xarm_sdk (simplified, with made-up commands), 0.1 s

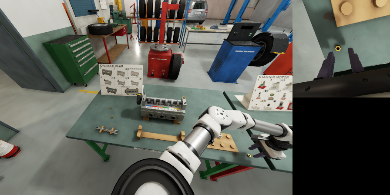R 529 -588 848, 1 0 -100, 100 1 1, 32. Base. Camera 251 12 1477, 71 10 -69, 14 -99 0
arm.set_servo_cartesian([528.6, -588.5, 847.9, 179.7, -0.2, 90.4])
arm.set_gripper_position(250)
base.move(0.0, 0.0, 0.0)

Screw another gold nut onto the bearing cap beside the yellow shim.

arm.set_servo_cartesian([528.6, -588.5, 846.9, 179.7, -0.2, 90.9])
arm.set_gripper_position(203)
